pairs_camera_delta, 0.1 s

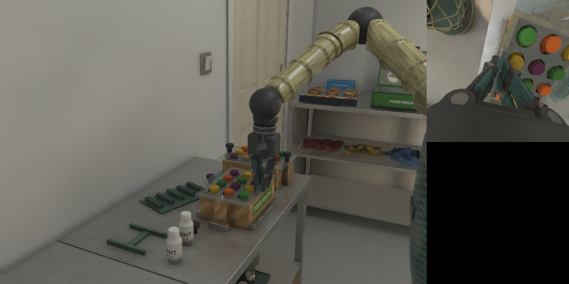R 142 118 1198, 1 95 30, -89 -13 44, 7. Base. Camera 1399, -1 -95 -30

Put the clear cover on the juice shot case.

position x=+1 y=+0 z=+0 grip=+10 | base forward=+0 left=+0 turn_left=+0.0
